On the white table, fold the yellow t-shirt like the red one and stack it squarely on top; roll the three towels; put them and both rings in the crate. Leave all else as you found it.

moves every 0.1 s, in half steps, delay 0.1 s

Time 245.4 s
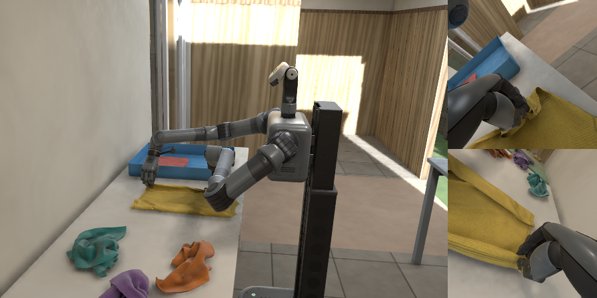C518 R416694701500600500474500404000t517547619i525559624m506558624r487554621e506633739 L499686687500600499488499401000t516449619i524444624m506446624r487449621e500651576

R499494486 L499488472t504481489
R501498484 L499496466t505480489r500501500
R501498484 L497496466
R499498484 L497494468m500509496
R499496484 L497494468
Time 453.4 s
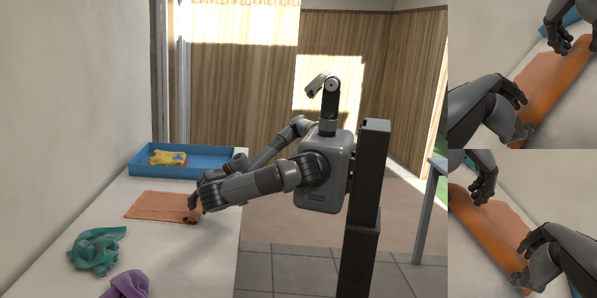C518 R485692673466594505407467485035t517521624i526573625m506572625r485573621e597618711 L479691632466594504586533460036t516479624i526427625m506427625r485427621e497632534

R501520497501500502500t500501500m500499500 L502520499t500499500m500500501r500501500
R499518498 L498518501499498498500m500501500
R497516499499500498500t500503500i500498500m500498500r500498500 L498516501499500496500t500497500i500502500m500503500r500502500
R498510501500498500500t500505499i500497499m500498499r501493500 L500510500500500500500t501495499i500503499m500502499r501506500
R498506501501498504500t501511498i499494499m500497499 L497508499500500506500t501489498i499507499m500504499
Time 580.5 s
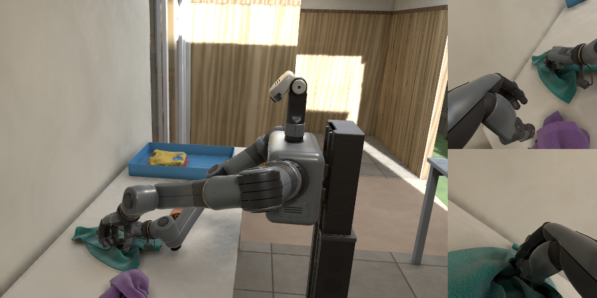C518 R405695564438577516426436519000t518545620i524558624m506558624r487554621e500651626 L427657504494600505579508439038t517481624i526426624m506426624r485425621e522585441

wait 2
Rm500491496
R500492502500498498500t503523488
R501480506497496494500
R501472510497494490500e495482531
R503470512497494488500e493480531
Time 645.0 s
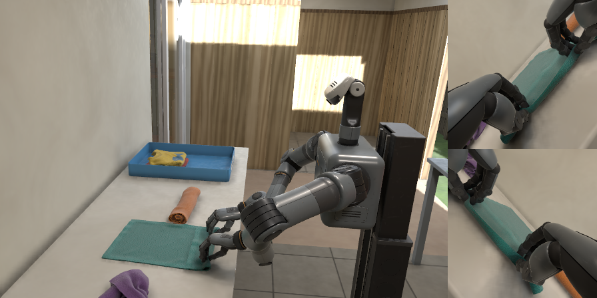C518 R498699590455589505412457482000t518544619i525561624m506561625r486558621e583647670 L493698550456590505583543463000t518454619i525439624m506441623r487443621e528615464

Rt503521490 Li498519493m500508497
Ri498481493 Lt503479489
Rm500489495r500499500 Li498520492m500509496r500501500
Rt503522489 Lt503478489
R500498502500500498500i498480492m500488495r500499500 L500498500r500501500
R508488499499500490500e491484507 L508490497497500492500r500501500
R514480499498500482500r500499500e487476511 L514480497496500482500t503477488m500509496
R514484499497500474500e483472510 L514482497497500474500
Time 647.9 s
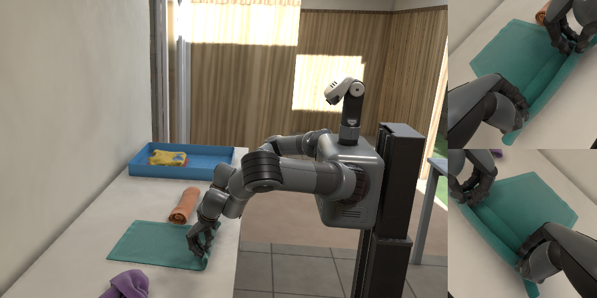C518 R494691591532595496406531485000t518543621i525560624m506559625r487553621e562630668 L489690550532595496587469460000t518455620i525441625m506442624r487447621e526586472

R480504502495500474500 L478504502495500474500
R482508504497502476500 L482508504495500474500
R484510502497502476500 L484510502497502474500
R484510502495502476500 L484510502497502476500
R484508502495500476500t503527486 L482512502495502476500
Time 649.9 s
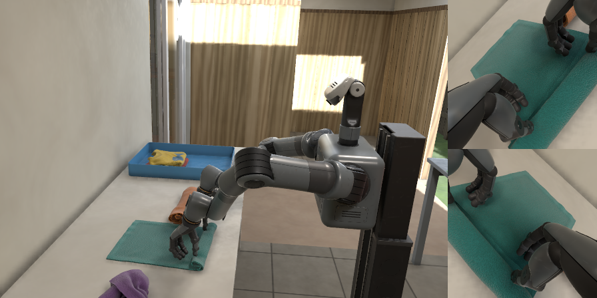C518 R481696593525597496404524487029t517524624i526569625m506569624r485569621e556631663 L475694552525597496588476458028t517475624i525432625m506431625r485431621e521587482

R498502500501500514500 L498502502503500514500
hold
hold
L498498500
hold
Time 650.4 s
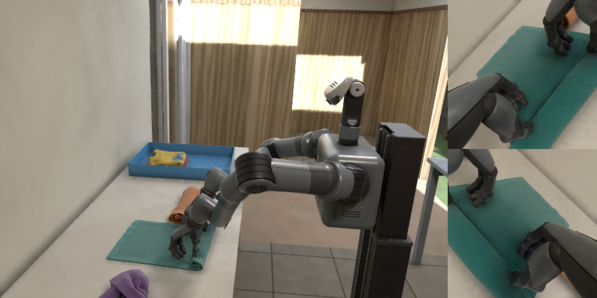C518 R481696593517599497402516487032t517523624i526571625m506571624r485571621e559633665 L474695553517599498589483458031t517477624i526429625m506430625r485429621e522590478

R500496500
R500486500503500506500
R502476500503500512500
R504472500502500516500
R504472500502500516500
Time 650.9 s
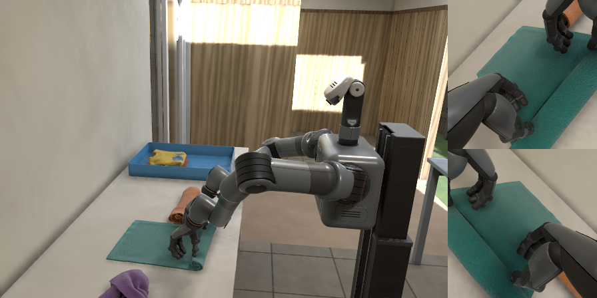C518 R481693593511599499401511488032t517523624i526571625m506571624r485571621e559632665 L474695553517599498589483458031t517477624i526429625m506430625r485429621e522589478

R502472500503500514500e509490511
R506474499503500514500t500499500i500501500m500501500r500501500e509490511
R520486496504500518500
R538500494504500522500t500498500i500501500m500501500r500501500
R546506495502500522500i500501500m500501500r500501500
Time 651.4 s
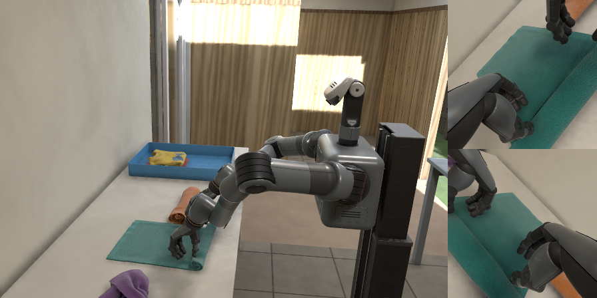C518 R483687593495600501401496488033t517522624i526572625m506572625r485572621e563631669 L474695553517598498589483458031t517477624i526429625m506430625r485429621e522589478

R546508493502500522500i500501500m500501500r500502500
R545508491504500522500t500499500i500501500m500501500r500501500
R542508494504500520500
R528506495503498512500
R510502499500498504500
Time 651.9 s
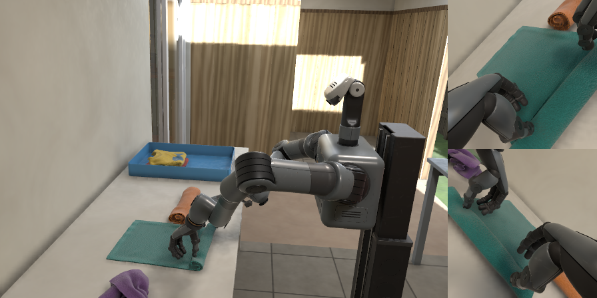C518 R494688591476597504404477488036t516520624i526573625m506573625r485574621e573637672 L474695553517599498589483458031t517477624i526429625m506430625r485429621e522589478

hold
R498500500500500500500
hold
R500502498
R502512500501500506500
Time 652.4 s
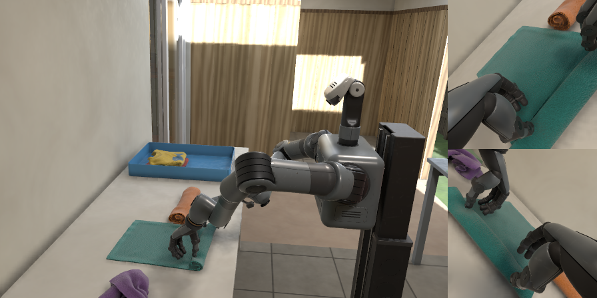C518 R494688591475597504404476487036t516520624i526573625m506573625r485574621e574637672 L474695553517599498589483458031t517477624i526429625m506430625r485429621e522589478

R506522499501500512500
R506526499501500514500e514518497
R506528499503500512500t500501500i500499500m500499500r500499500e510516495
R504524500
R502522500m500499500r500498500
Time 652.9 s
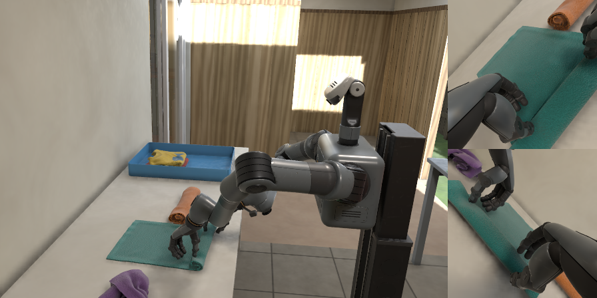C518 R495694591466594506407467486036t516521624i526573625m506573625r485573621e576641671 L474695553517599498589483458031t517477624i526429625m506430625r485429621e522589478

R500518500t500501500i500499500m500499500
R500516500
R500510500 L502490500501500506500
R500508502500500498500 L502478500501500512500
Rt501500500 L502474498502500516500
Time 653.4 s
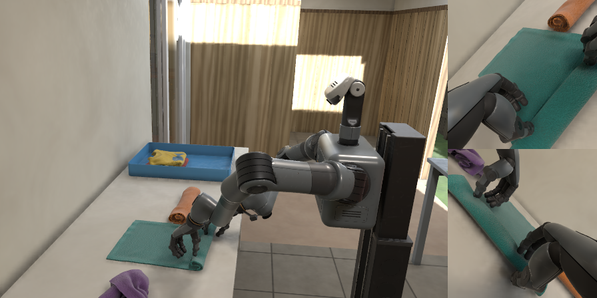C518 R495697591466594505407467486033t516522623i526572625m506572625r485571621e577643670 L475693553514599498590486458031t517477624i526429625m506430625r485429621e522589478

L502474500502500516500
Rt501499500i500499499 L502474500503500514500
Ri500498499 L504476500503500514500t500501500i500499500m500499500r500499500
L520488496502500518500
L536500494502500520500t500502500i500499500m500498500r500499500
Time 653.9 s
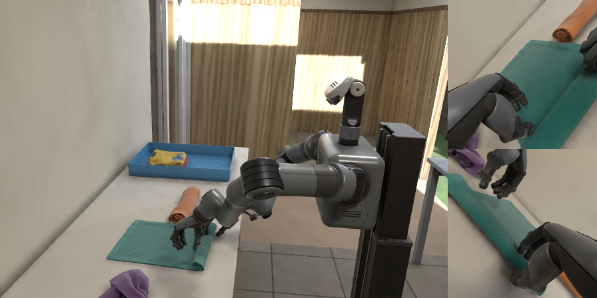C518 R495697591467594505406467486032t516523623i526572624m506572625r485571621e577643670 L475686552499600500591501458032t517477624i526429625m506429625r485428621e525590470

R500506500t501498501 L544506493504500520500
Ri500499500 L546506493504500520500i500499500r500499500e513528470
L546506493502500520500t500501500e510524479
L542508494502500520500e508526481
Rt502498500 L528516495504500520500e503532492
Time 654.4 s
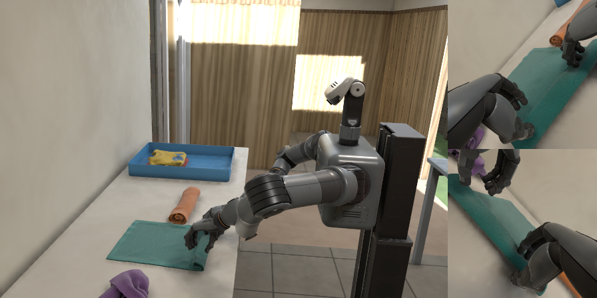C518 R495697591466594505406467486032t516523624i526572624m506572625r485571621e577643670 L486687551480598503589519458035t517479624i526428625m506427625r485427621e529597462

L512524499504500516500t500501500i500499500m500499500r500499500e498534498
Rt502497500 L504528500501500514500
Ri500498501 L502526500501500514500t500499500i500501500m500501500r500501500
L502524502t500499500i500501500m500501500r500501500
Rt502497501 L500522500t500498500r500502500
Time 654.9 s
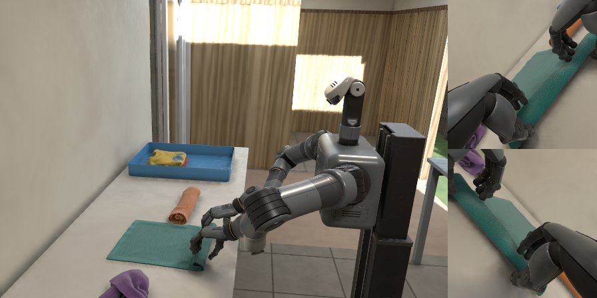C518 R495697591466594505406467486032t517523623i526571625m506572625r485571621e577643670 L489693550466594505585533459035t517479624i526427625m506427625r485427621e528606461

L500518500t500499500i500501500m500501500r500501500
L500516500
L500512500500500498500
Ri500500499
hold
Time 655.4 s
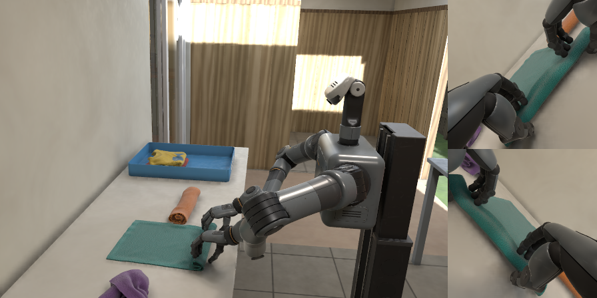C518 R495697591466594506407467486032t517523623i526571625m506572625r485571621e577643670 L489696551466594505585533459033t516477624i526428625m506428625r485428621e528610462

Lt501501500
Rt501500501i500498500m500498500r500498500 Lt501499500i500503500m500503500r500502500
R498506500500500502500t501504500i500497500m500499500r501494500 L498504498500500502500t501496499i500503499m500502499r501506500
R496508500501500506500t501511498i499493499m500497499 L498504498501498506500t501490498i499506499m500503499
R496508500501500508500t502521494i499487497m500494498r500495500 L498506498501498506500t502481495i499510497m500505498r500505500
R496506500501500508500t502520494i499487497m500493498r500497500 L498504498501500508500t502482495i499510498m500505499
R498502500501500510500t502523491i499484495m500491498r500497500 L498504500501500510500t499504502i500500501m500503501r500501500
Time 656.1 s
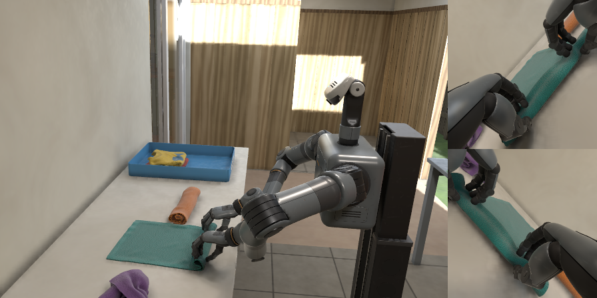C518 R495698591462592506408463486012t518537621i525564624m506567623r486565621e578644670 L489697550462592506584537460013t518464621i525437623m506432623r486435621e528611462

R500502502501500512500t502519492i499485495m500492498r500497500 L498504498501500510500t499507503i500497501m500499501r500502500
R498504502501500512500i499485495m500493498r500497500 L496504498501500510500t500493499i500505499m500503500r500503500e497508506
R498506502503500512500t502517492i499484495m500492498r500497500 L496504500501500512500t503475489i499515495m500508497r500504500e497510506
R498504504503500514500r500497500 L496504500501500514500t503472487i499516494m500509497
R498506504504500516500t502518491i499483494m500491497r500497500 L498504498504498516500t503480490i499514495m500508498r500503500
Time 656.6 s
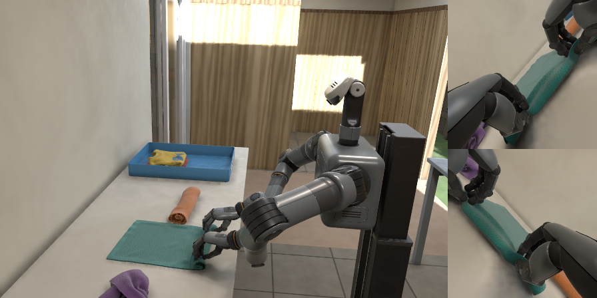C518 R494698591452587507413453485003t519543619i525562624m506563623r486561621e580647669 L488697551452588507579546460000t518455619i525441623m506439622r486438621e528614463

R498508502504500518500t502519491i499482494m500491497r500497500 L500504498504500520500t502486493r500503500
R498506502502500518500t502518492i499483494 L500504498502500520500m500504499r500503500
R498506502501500512500 L498504500501500512500t502490496m500504499r500503500
Rt501516493i499484494m500492497r500499500 L498504500t502493498i499511497r500503500
Rt501514494i499485495r500499500 Lt501496500i499509498m500502500
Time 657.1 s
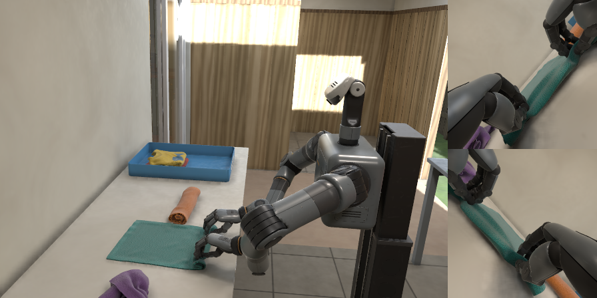C518 R494698591440580508420442484002t519543620i525561624m506562624r487557621e582650668 L488697551441580509572558461000t518449617i524443623m506442622r486442621e528620464

Rt501517493i499484494m500491497 Lt502493497i499511496m500503499r500503500
Rt502521490i498481493m500490496r500499500 Lt503484492i499516493m500506498
Rt502522489r500499500 Lt503482491i499517493m500507498r500502500
Rt502522489i498480492m500489496
R498502502500500498500r500499500e494494503 L500500500500500498500t504483490m500507497r500502499
R502498504499502486500t502523489e491486507 L502496498497500486500t504482490i499518492m500508497e498478496
R506494503497502472500i498479491m500489495r500498500 L506492497495500472500r500502500
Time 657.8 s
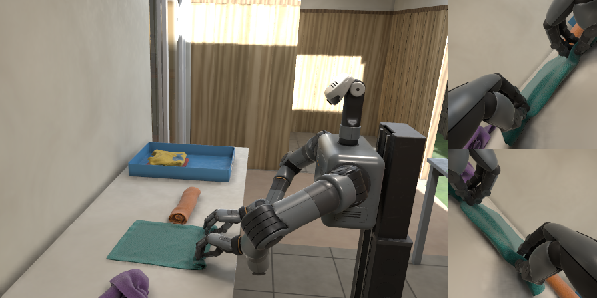C518 R494698591442581508419443484002t519543620i525561625m506562625r487556621e582649668 L488697551442581509573556461000t517449619i524444624m506443623r487446621e528620464

R508490501496500466500i498479492 L510490497494498466500
R512488499494500464500m500488495 L512488497494498464500i498518492
R514488499494500464500t503524488 L512488497494500466500t504481489e501454492
R512490499496500466500i498478491e491486507 L512490499496500466500e502454496
R510492499497500468500m500488495r500499500e478470504 L512492499496500466500e504456498
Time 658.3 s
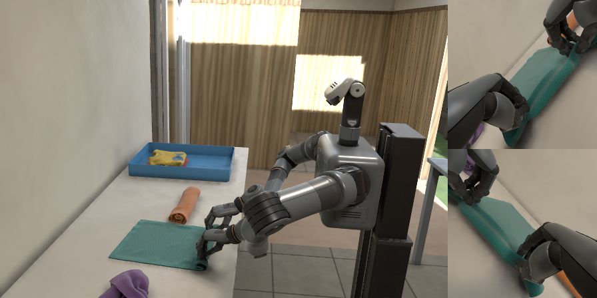C518 R497696590469595504406470486002t519543621i525561625m506561625r487554621e578643671 L491695550469595505586530459000t517450619i524444624m506444623r487448621e528609461

R510492499495500468500e472460505 L510490497495500468500
R502488500495500470500t503526487 L500488498495500472500r500501500
R492486503497502474500 L492488501495500474500m500507497
R488484503497502476500r500499500 L486486501495500476500
R488486501496500478500m500488495 L486486501498500478500
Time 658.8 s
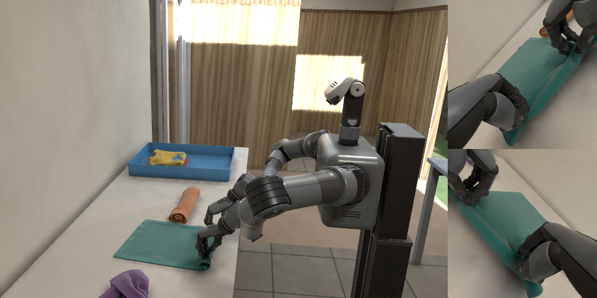C518 R499693590495600501401495487001t519542621i525560625m506560625r487554621e572636672 L493692550496600501591504459000t517450619i524444624m506444623r487448621e529598462

R492490501497500486500 L492490501499500486500
R496496500500500496500i498478491
hold
Rt503527486
hold
R500498502500500498500m500488495 L498500500
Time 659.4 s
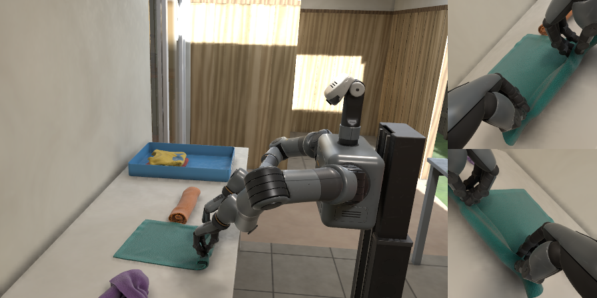C518 R497692590503600500401503487001t519542622i525560625m506560625r487553621e569633671 L492690550504600500591496458000t517450619i524444624m506445623r487449621e528594464

R494494503499500490500 L494496501499500490500
R488490501496500482500r500499500 L488492501496500480500
R482492502495500476500 L480492502495500476500
R476496505495500474500 L476496503495500474500e488460541
R474500505495500474500 L474500503495500474500e487462548
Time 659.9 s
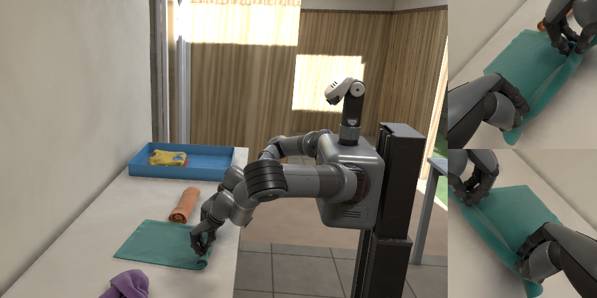C518 R496690591515599498402514487001t519542622i525559625m506559625r487552621e565631670 L490689550515599498590485459000t517450619i524444624m506445623r487449621e527589468

R476500505495502474500i498478491 L474500503495500474500e487470550
R476498505497502474500 L474500503495500474500e487480548
R476500505497500474500m500488495 L476500503495500474500e486494542
R478504504495500474500t503529485 L478504502497500474500e485512532
R480508504495500476500r500499500 L482510502495500474500
